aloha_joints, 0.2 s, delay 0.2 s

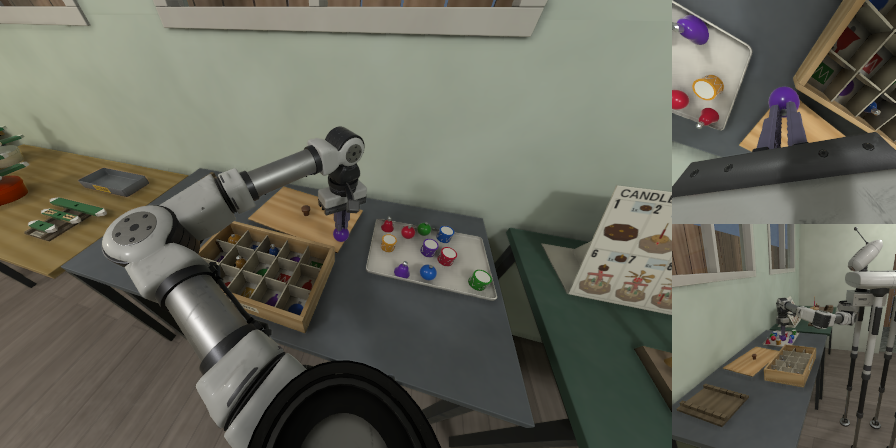R joints -60 99 80 111 78 96 96, 690 25 152, 0 1 -100, -51 86 1, 9. Torso joints 627. Base. Camera 252 6 582, 71 5 -70, 8 -100 0
[-1.042, 1.728, 1.393, 1.945, 1.360, 1.684, 1.673, 0.08, 0.627, 0.000, 0.000, 0.000]

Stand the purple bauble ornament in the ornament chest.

[-1.262, 1.698, 1.378, 1.951, 1.383, 1.712, 1.888, 0.07, 0.627, 0.000, 0.000, 0.000]
